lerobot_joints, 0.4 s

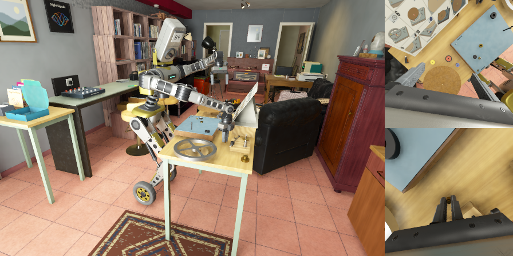R joints 83 15 -108 57 -85 70 -113, 555 -120 19, 0 -1 -100, 43 90 0, 12. L joints 114 71 -88 117 -71 93 -2, 383 267 308, 17 -20 -97, -77 -64 0, 110. Torso joints 292. Base. Camera 837 -1321 581, -36 85 -37, 92 40 2
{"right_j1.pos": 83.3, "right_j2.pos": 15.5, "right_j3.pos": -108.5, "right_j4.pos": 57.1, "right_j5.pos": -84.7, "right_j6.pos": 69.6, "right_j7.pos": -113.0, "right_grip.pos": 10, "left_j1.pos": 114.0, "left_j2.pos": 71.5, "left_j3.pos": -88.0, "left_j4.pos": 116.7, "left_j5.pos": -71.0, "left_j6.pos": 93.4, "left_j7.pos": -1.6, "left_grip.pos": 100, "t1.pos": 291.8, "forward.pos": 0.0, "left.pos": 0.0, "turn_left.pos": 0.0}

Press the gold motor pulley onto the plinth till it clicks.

{"right_j1.pos": 87.1, "right_j2.pos": 17.3, "right_j3.pos": -107.7, "right_j4.pos": 63.0, "right_j5.pos": -84.3, "right_j6.pos": 72.2, "right_j7.pos": -110.4, "right_grip.pos": 0, "left_j1.pos": 114.0, "left_j2.pos": 71.5, "left_j3.pos": -88.0, "left_j4.pos": 116.7, "left_j5.pos": -71.0, "left_j6.pos": 93.4, "left_j7.pos": -1.6, "left_grip.pos": 100, "t1.pos": 291.9, "forward.pos": 0.0, "left.pos": 0.0, "turn_left.pos": 0.0}
